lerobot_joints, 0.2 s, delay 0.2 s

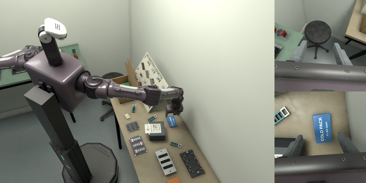R joints 85 71 -124 65 -47 19 -128, 446 -562 958, 11 9 -99, 63 -78 0, 80. L joints 106 124 -124 126 -31 1 -116, 410 398 1124, 72 -26 -64, -34 -94 0, 61. Torso joints 920. Base. Camera -469 -805 2236, 57 34 -75, 51 -86 0
{"right_j1.pos": 84.8, "right_j2.pos": 70.7, "right_j3.pos": -123.7, "right_j4.pos": 65.3, "right_j5.pos": -46.8, "right_j6.pos": 18.8, "right_j7.pos": -127.6, "right_grip.pos": 73, "left_j1.pos": 105.6, "left_j2.pos": 124.2, "left_j3.pos": -123.6, "left_j4.pos": 125.6, "left_j5.pos": -31.1, "left_j6.pos": 1.0, "left_j7.pos": -115.6, "left_grip.pos": 56, "t1.pos": 920.1, "forward.pos": 0.0, "left.pos": 0.0, "turn_left.pos": 0.0}

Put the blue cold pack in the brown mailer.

{"right_j1.pos": 78.1, "right_j2.pos": 66.3, "right_j3.pos": -123.9, "right_j4.pos": 58.5, "right_j5.pos": -41.0, "right_j6.pos": 22.4, "right_j7.pos": -127.1, "right_grip.pos": 73, "left_j1.pos": 105.6, "left_j2.pos": 124.4, "left_j3.pos": -123.6, "left_j4.pos": 125.7, "left_j5.pos": -31.1, "left_j6.pos": 1.0, "left_j7.pos": -115.7, "left_grip.pos": 56, "t1.pos": 920.1, "forward.pos": -0.1, "left.pos": 0.0, "turn_left.pos": 0.0}
